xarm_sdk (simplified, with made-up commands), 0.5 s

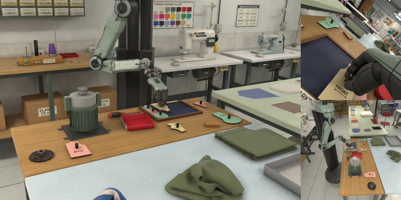R 174 253 50, 5 5 -100, 66 75 7, 4, tips 20 43 149, 31 68 150, 9 64 150, -13 50 72. Base. Camera 1929 602 679, -92 -22 -32, -24 97 2
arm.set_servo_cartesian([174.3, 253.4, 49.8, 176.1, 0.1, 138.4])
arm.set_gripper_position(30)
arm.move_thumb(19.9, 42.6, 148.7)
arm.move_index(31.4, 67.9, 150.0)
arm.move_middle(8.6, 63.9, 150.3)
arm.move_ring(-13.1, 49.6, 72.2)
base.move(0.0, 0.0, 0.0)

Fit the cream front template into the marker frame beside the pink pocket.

arm.set_servo_cartesian([177.1, 252.8, 44.8, 175.9, 0.0, 137.1])
arm.set_gripper_position(0)
arm.move_thumb(20.6, 47.7, 147.4)
arm.move_index(30.2, 65.1, 148.9)
arm.move_middle(8.5, 62.6, 149.8)
arm.move_ring(-13.1, 49.6, 72.4)
